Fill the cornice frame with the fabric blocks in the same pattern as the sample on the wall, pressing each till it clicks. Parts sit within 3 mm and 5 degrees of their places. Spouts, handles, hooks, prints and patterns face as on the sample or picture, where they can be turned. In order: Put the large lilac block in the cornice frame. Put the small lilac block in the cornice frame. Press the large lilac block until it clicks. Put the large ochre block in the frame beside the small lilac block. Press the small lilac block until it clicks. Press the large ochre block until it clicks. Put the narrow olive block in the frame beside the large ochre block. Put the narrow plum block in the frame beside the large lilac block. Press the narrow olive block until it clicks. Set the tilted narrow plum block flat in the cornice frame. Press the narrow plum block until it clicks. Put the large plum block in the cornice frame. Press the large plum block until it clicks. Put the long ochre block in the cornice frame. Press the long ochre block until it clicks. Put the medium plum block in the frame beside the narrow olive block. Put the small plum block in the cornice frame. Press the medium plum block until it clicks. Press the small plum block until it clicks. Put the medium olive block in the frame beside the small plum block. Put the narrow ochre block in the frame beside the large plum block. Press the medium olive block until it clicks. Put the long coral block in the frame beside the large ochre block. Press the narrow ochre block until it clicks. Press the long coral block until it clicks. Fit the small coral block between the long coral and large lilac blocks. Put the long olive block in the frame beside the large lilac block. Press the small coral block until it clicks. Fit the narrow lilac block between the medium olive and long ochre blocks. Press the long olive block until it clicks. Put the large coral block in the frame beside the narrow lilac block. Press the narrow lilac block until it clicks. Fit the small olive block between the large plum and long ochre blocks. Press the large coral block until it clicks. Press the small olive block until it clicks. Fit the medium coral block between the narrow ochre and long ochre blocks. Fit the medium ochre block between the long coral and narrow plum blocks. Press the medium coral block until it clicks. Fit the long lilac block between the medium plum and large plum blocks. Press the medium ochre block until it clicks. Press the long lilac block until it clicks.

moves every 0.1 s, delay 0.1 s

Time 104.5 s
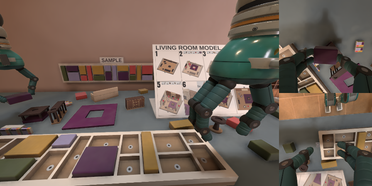C519 R540529286500600501400500500058t500462645i512536647m488537647e613474284 L391530332500600500549500587052t500535645i512466647m488466646e383455260

R504500500499500500500
hold
hold
hold
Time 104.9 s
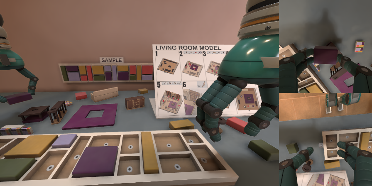C519 R542529286500600500400500500058t500462645i512537647m488537647e616473281 L391530332500600500549500587052t500535645i512466647m488466646e383455260

B500499501
B500496503
B499493505
R501501500 B499490507
B498487508
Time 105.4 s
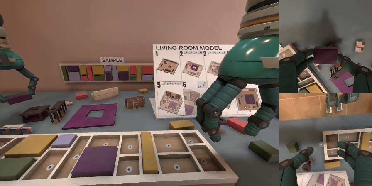C519 R542529286501600500400501500058t500462645i512537647m488537647e616473281 L391530332500600500549500587052t500535645i512466647m488466646e383455260

B498485510
B498482513
B498479515
B498477516
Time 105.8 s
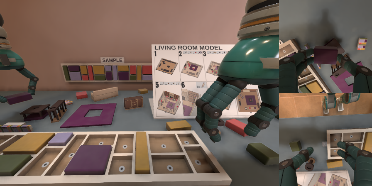C519 R542529286501600500400501500058t500462645i512537647m488537647e616473281 L391530332500600500549500587052t500535645i512466647m488466646e383455260

B497475518
B497473519
B497470521
B497468522
